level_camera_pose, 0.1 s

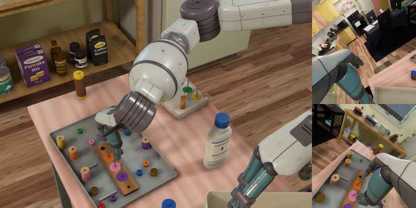R -121 913 800, -1 100 0, -52 0 85, 40, tips 21 16 153, 21 100 155, 8 54 93. L 203 555 395, 0 100 0, 88 0 47, 119, tips 22 14 152, 30 -130 154, 6 -130 154. Base. Camera 1886, 1 68 73, 100 -2 0
R470728450499600500448500585040t500500500i500500500m500500500 L551639349500600500588500547119t500500500i500500500m500500500 B500500500

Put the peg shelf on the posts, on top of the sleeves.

R470734450500600500448500585040m500500499
